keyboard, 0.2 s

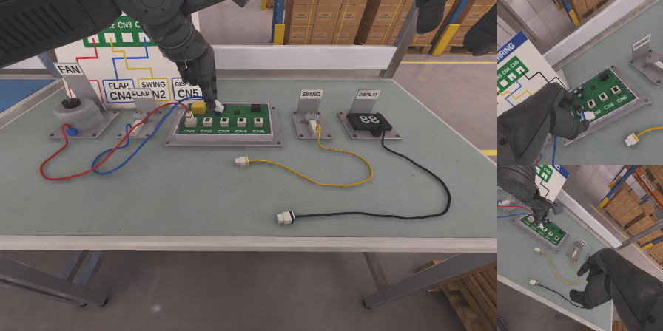R 128 21 148, 0 100 0, 0 0 100, 17, tips 15 24 125, 15 69 126, 6 44 75, -10 40 66, -21 39 60. L -75 195 378, 11 99 0, 1 -1 -100, 6, tips 15 -32 125, 15 -60 126, 7 -45 63, -10 -42 56, -22 -42 51. Base. Head 0 25. Camera 323, 0 72 69, 100 0 0

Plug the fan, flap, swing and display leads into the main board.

R> x1 L> d17 r4 w18 j8 x6 thumb 1 -4 -1 index 1 5 -1
